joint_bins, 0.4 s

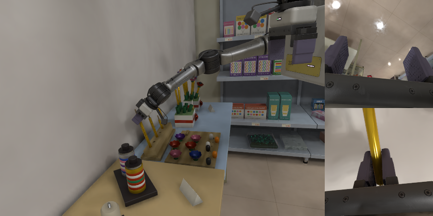R joints 81 1 -107 41 51 -51 -103, 786 -62 196, 69 -16 -71, 23 97 1, 13. L joints 112 73 -83 130 113 -106 61, 341 327 466, 0 0 -100, 0 -100 0, 94. Torso joints 403. Base. Camera 644 832 525, 2 -95 -30, -100 1 -9

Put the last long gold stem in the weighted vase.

150 143 127 156 139 113 125 29 128 128 128 129 128 129 129 255 129 128 128 128
